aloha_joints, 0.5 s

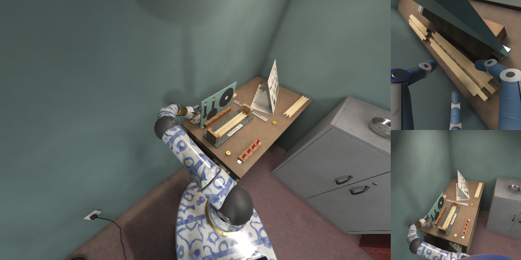R joints -35 73 -42 69 -12 39 -86, 712 -39 69, 34 -66 -67, -31 60 -74, 74, tips 0 -45 146, 39 22 146, -39 22 147. Torso joints 520. Base. Camera 14 134 778, 61 -14 -78, -22 -97 0
[-0.605, 1.267, -0.736, 1.196, -0.215, 0.688, -1.509, 0.52, 0.000, -0.045, 0.146, 0.039, 0.022, 0.146, -0.039, 0.022, 0.147, 0.520, 0.000, 0.000, 0.000]

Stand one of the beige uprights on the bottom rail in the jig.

[-0.606, 1.334, -0.728, 1.190, -0.217, 0.633, -1.459, 0.52, 0.000, -0.045, 0.147, 0.039, 0.022, 0.146, -0.039, 0.022, 0.147, 0.520, 0.000, 0.000, 0.000]
